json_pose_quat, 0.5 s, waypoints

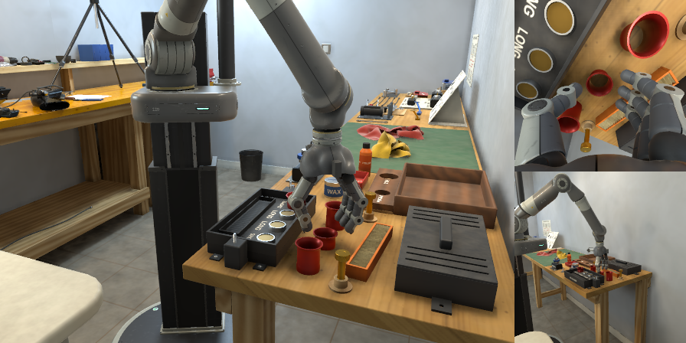R 462 374 63, -1 4 -100, -14 99 4, 64, tips 0 -44 176, 30 43 178, 0 43 178, -30 42 178. Base. Camera 1283 177 440, -95 5 -30, 6 100 0
{"arm": {"position": [0.462, 0.374, 0.063], "rotation": [0.002, 0.070, -0.997, -0.018], "gripper": 0.064, "thumb": [0.000, -0.044, 0.176], "index": [0.030, 0.043, 0.178], "middle": [0.000, 0.043, 0.178], "ring": [-0.030, 0.042, 0.178]}, "base": [0.000, 0.000, 0.000]}

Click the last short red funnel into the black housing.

{"arm": {"position": [0.462, 0.374, 0.043], "rotation": [0.002, 0.074, -0.997, -0.018], "thumb": [0.000, -0.045, 0.176], "index": [0.030, 0.043, 0.179], "middle": [0.000, 0.042, 0.178], "ring": [-0.030, 0.043, 0.179]}}
